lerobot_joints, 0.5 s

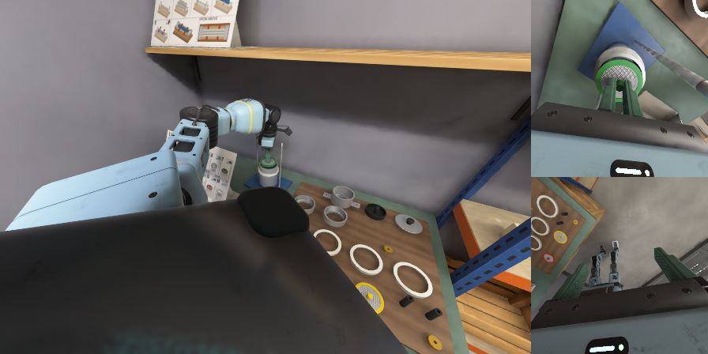R joints 146 43 -101 90 121 -109 49, 431 -259 483, 0 -1 -100, 0 -100 1, 110. L joints 109 77 -106 59 97 -82 -54, 404 700 157, 0 0 -100, -57 -82 0, 13. Torso joints 492. Base. Head 64 38. Camera 85 78 599, 34 71 -62, 90 -44 0
{"right_j1.pos": 146.4, "right_j2.pos": 42.9, "right_j3.pos": -101.1, "right_j4.pos": 89.7, "right_j5.pos": 121.1, "right_j6.pos": -108.5, "right_j7.pos": 48.6, "right_grip.pos": 100, "left_j1.pos": 109.4, "left_j2.pos": 77.4, "left_j3.pos": -106.1, "left_j4.pos": 58.6, "left_j5.pos": 96.6, "left_j6.pos": -81.7, "left_j7.pos": -54.2, "left_grip.pos": 11, "t1.pos": 492.3, "forward.pos": 0.0, "left.pos": 0.0, "turn_left.pos": 0.0, "pan.pos": 64.1, "tilt.pos": 38.0}

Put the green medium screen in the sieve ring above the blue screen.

{"right_j1.pos": 146.4, "right_j2.pos": 42.9, "right_j3.pos": -101.1, "right_j4.pos": 89.7, "right_j5.pos": 121.1, "right_j6.pos": -108.5, "right_j7.pos": 48.7, "right_grip.pos": 100, "left_j1.pos": 107.5, "left_j2.pos": 77.2, "left_j3.pos": -106.2, "left_j4.pos": 58.5, "left_j5.pos": 97.3, "left_j6.pos": -79.8, "left_j7.pos": -54.3, "left_grip.pos": 6, "t1.pos": 492.3, "forward.pos": 0.2, "left.pos": 0.0, "turn_left.pos": 0.0, "pan.pos": 64.0, "tilt.pos": 38.1}
